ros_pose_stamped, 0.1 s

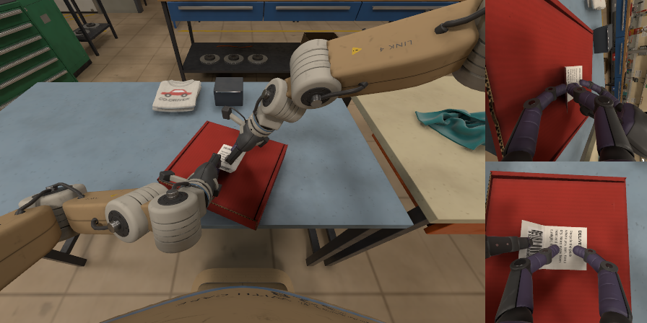R 447 32 81, 20 46 -87, 92 -40 0, 21, tips 0 -19 145, 0 19 146. L 389 68 89, 80 -11 -58, 55 -24 80, 0, tips 0 7 145, 0 -5 146. Base. Head 0 52. Camera 104 0 486, 61 0 -79, 0 -100 0
right_pose: {position: {x: 0.4474, y: 0.0315, z: 0.0807}, orientation: {x: -0.809, y: -0.528, z: -0.216, w: 0.142}}
right_gripper: {position: 0.0209}
right_thumb: {thumb_x: 0.0000, thumb_y: -0.0189, thumb_z: 0.1455}
right_index: {index_x: 0.0000, index_y: 0.0185, index_z: 0.1464}
left_pose: {position: {x: 0.3892, y: 0.0677, z: 0.0893}, orientation: {x: 0.716, y: 0.529, z: 0.325, w: 0.319}}
left_gripper: {position: 0.0000}
left_thumb: {thumb_x: 0.0000, thumb_y: 0.0073, thumb_z: 0.1449}
left_index: {index_x: 0.0000, index_y: -0.0050, index_z: 0.1455}
base: {forward: 0.0000, left: 0.0000, turn_left: 0.000}
head: {pan: -0.001, tilt: 0.907}

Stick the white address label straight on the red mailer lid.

right_pose: {position: {x: 0.4474, y: 0.0307, z: 0.0739}, orientation: {x: -0.809, y: -0.528, z: -0.216, w: 0.140}}
right_gripper: {position: 0.0212}
right_thumb: {thumb_x: 0.0000, thumb_y: -0.0190, thumb_z: 0.1457}
right_index: {index_x: 0.0000, index_y: 0.0189, index_z: 0.1465}
left_pose: {position: {x: 0.3887, y: 0.0679, z: 0.0899}, orientation: {x: 0.715, y: 0.529, z: 0.326, w: 0.320}}
left_thumb: {thumb_x: 0.0000, thumb_y: -0.0002, thumb_z: 0.1413}
left_index: {index_x: 0.0000, index_y: 0.0082, index_z: 0.1384}
base: {forward: -0.0001, left: 0.0000, turn_left: 0.000}
